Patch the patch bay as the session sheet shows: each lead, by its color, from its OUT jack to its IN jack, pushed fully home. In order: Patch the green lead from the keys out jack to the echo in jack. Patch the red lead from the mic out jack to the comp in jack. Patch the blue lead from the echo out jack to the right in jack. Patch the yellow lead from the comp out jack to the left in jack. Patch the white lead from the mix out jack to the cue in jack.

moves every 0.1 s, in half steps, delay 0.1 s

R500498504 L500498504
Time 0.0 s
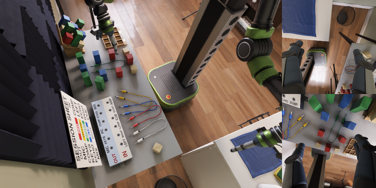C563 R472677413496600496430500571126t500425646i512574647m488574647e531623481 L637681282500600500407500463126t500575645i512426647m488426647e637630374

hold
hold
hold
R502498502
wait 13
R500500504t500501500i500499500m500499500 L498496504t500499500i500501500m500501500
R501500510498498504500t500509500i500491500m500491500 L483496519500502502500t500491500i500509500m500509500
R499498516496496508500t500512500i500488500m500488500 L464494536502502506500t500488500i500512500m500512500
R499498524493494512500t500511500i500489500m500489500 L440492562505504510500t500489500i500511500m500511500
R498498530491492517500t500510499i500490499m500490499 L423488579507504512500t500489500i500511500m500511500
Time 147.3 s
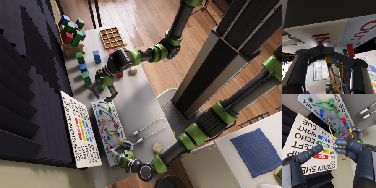C563 R471690335485579441597501476028t500477630i512522630m488522631e558679413 L495730288473567569404483478000t500507627i512502626m488485633e591664301

L502512504
L502504504t500485489i500506496m500519490
L502502504t500495497i500502499m500507497
Lt500501500i500499500m500499500
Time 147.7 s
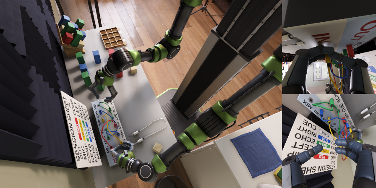C563 R470690335485579441597501476028t500477630i512522630m488522631e558679413 L495730288473567569404484479000t500507627i512502626m488485633e591665301

Lt500502500i500498500m500498500
Lt500504500i500496500m500496500
L504502504t500505500i500495500m500495500
Lt500510502i500481503m500492499
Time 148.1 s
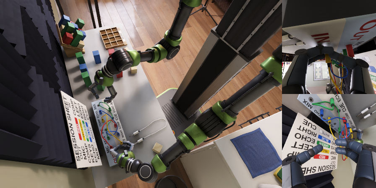C563 R470690334485579441597501476028t500477630i512522630m488522631e558679413 L495730288473567569404483479000t500509627i512501625m488483633e592665301

Lt500509503i500477505m500497499
Lt500507502i500474506m500501499
Li500478505m500503499
L504504504i500482504
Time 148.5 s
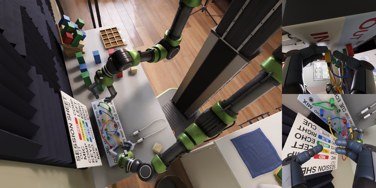C563 R470690335485579441597501476028t500477630i512522630m488522631e558679413 L495730288473567569404483479020t500519629i512483628m488479632e592665301

L504496506494500502500t500501500i500485504
L506482508488500505500i500488505
L507472510482500505500i500491505
L505464510480498507500i500496504
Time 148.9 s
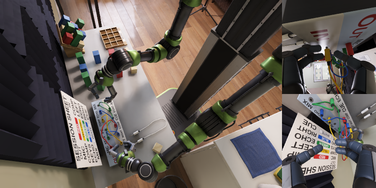C563 R470691334485580441597501476028t500477630i512522630m488522631e558679413 L495729288473570566404481480027t500520629i512470631m488481631e595668304

L502470508i500508500
L502482506492500502500i500512498
hold
Lt500496500i500505498m500505499
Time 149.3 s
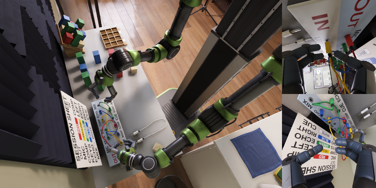C563 R470690335485579441597501476028t500477630i512522630m488522631e558679413 L495724289470574560404478481024t500520629i512477632m488481631e598670308

Lt500495500i500506499
Li500505500m500505500
Lt500495500i500505500m500505500
Lt500495500i500505500m500505500
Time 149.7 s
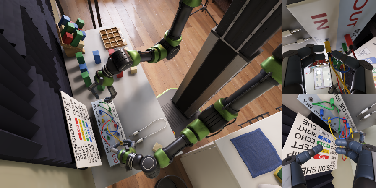C563 R470690334485579441597501476028t500477630i512522630m488522631e558679413 L495724289471574560404478481014t500515629i512483631m488486631e598670307

Lt500495500i500505500m500505500
Lt500495500i500505500m500505500
Lt500501500i500505500m500505500
Li500501500m500505500
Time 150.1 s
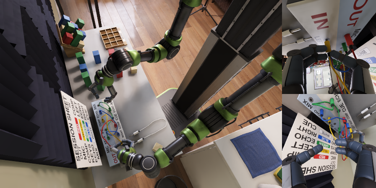C563 R470690334485579441597501476028t500477630i512522630m488522631e558679413 L495724289471574561404478481004t500510630i512487631m488491631e598670307

Lt500496497i500503498m500502498
Lt500494497
Lm500501498
Lt500497499m500501499
hold
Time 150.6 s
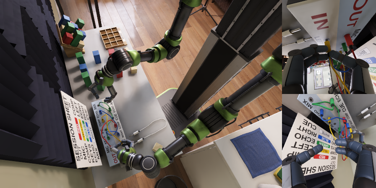C563 R470690334485579441597501476028t500477630i512522630m488522631e558679413 L495724289471574560404478481001t500509628i512489630m488492630e598670307

hold
hold
hold
L500500504
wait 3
L502510502
L502518502
L502526502
L502532504
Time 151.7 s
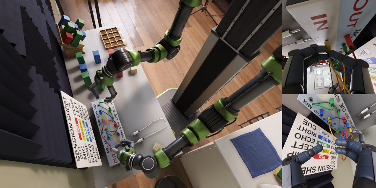C563 R470690335485579441597501476028t500477630i512522630m488522631e558679413 L495726289471574561404477481001t500509628i512490629m488493630e597669307

L502534502
L502536504
L502536504
hold
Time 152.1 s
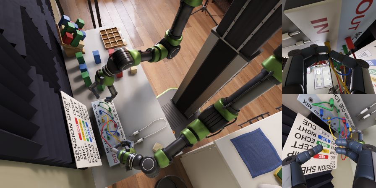C563 R471690335485579441597501476028t500477630i512522630m488522631e558679413 L495727289470574561405476481001t500509627i512490628m488493628e596669306

hold
hold
L502520504500500500500
L502506506
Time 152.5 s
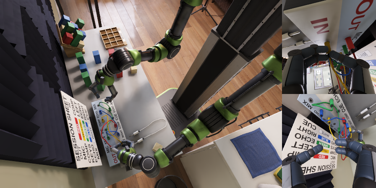C563 R471690335485579441597501476028t500477630i512522630m488522631e558679413 L495727289470574560405476481001t500509627i512490628m488493628e597669306

L502504506500502500500t500501501i500498502m500498502
Lt500506502i500494502m500493502
Lt500510502i500491502m500489502
Lt500510502i500491503m500488503
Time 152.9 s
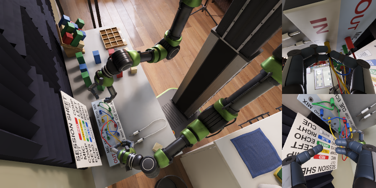C563 R470690334485580441597501476028t500477630i512522630m488522631e558679413 L495727289470574561405476482009t500514629i512487628m488490628e597670307

Li500492503m500488504
Li500497501m500494501
Li500499500m500499500
R504500502t500496500i500504500m500504500 L504494498t500502500i500499500m500499500
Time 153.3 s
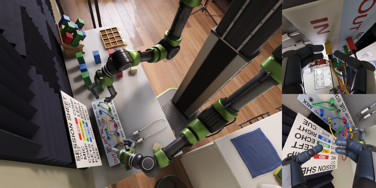C563 R470690334485579441597501476028t500477630i512522630m488522631e558679413 L495728290470574561405476482024t500520630i512480631m488480631e597670307

R512502501500502502500 L511484485
R520502501498502504500m500503500 L516466473500498500500m500499500
R524504499498502506500 L518432467
R526504498 L514400469
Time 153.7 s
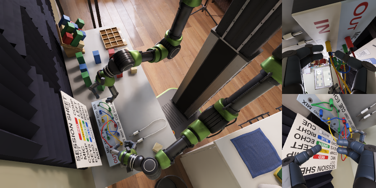C563 R472691334483579441597502475035t500473630i512526630m488526631e560679415 L497723286470574560405476481026t500522630i512479631m488479631e599670307

R522504499498502506500 L511378477500502502500
R522504501 L511372485496504502500t500499500i500501500m500501500
R524506499498502504500 L514382497488510505500t500496498i500503499m500503499
R526504498498500506500 L518404505476516505500t500499500i500501500m500501500
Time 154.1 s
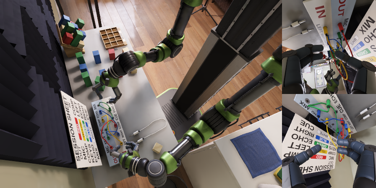C563 R476692334480578441596505474036t500473630i512526630m488526631e563679417 L498703283470575559405475483024t500521629i512480631m488480631e600670306

R526504500498500506500 L519436515468522506500t500496498i500503499m500503499
R524504501498500506500 L517464519464526508500t500500501i500501500m500501500
R522504501498502504500 L515488521462528508500i500500501
R520506501498502504500 L513502523462528508500i500499500
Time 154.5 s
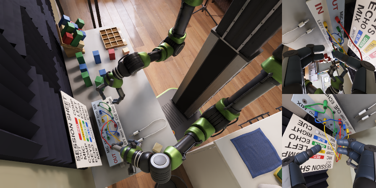C563 R480693334477577440596507473036t500473630i512526630m488526631e567679421 L501695285473584547405469502021t500519629i512482631m488481630e601671309

R520504499498502504500 L513512523460528508500
R520504501498500504500 L515516523460528508500
R520502501498500504500 L516522525460528508500
R520502501498500504500 L516526525462528508500
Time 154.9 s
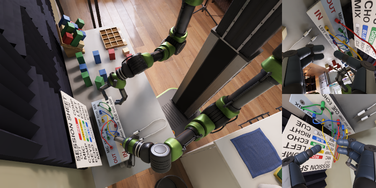C563 R483693334475576440596509473036t500473630i512526630m488526631e569679423 L504698288476592531409467524022t500520630i512481630m488481630e604673313

R520502501498500504500 L514530525462528508500
R518504501498500504500 L514532525462528508500
R518504501500500504500 L514536525462528508500
R518504501498500504500 L514536525462528508500
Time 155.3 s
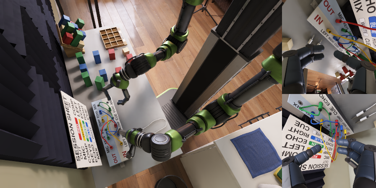C563 R486694333474575439595511473036t500473630i512526630m488526631e571679426 L506703292475596515416471545022t500520630i512481630m488481630e608675318

R518504501498500504500 L514538525462528508500
R520504501498500504500 L513540523462528508500
R518502501498500504500 L514540525462530508500
R518502501498500504500 L513540523462530508500
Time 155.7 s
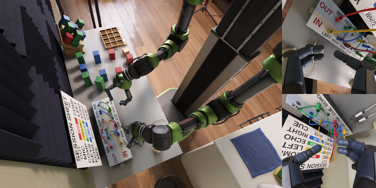C563 R488695333472574439595513472036t500473630i512526630m488526631e573679428 L507710295471596498426479564022t500520630i512481630m488481630e613677322

R518502501498500504500 L514542525462530508500
R518504501498500504500 L513542523462528508500
R518502501498500504500 L513542523462528506500
R518502503498500504500 L513540523462528506500
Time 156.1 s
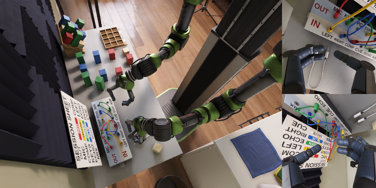C563 R491695334470573438595515472036t500473630i512526630m488526631e574679431 L509717299466592483439492579022t500520630i512481630m488481630e619678326

R518502503498500504500 L513542523462530506500
R518504503498500504500 L515542523462530508500
R516504501498500504500 L515542521462530508500
R516504501498500504500 L517542523464530508500
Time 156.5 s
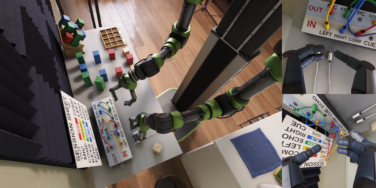C563 R494696334468571437594517472036t500473630i512526630m488526631e575678434 L511724302458585470453508588022t500520630i512481630m488481630e625679329

R518504501 L515540521464530506500
R518504503498500504500 L515540521464530506500
R516502503 L515536519466528506500
R514502503 L513530517470524506500
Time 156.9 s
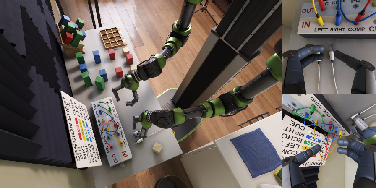C563 R496697334467570437594519472036t500473630i512526630m488526631e576678436 L513731305449577461468525591022t500520630i512481630m488481630e631679331

R510500501500498502500 L511522513476518505500
R508502502500498502500 L509516510482514503500
L506510506
hold
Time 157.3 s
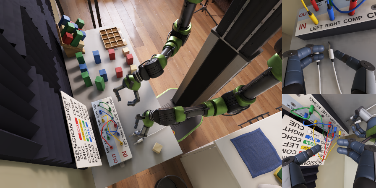C563 R497697334467570437594520472036t500473630i512526630m488526631e576677437 L515734307443571457475535590022t500520630i512481630m488481630e635679332

hold
hold
L502508500
L504516500
L504526500
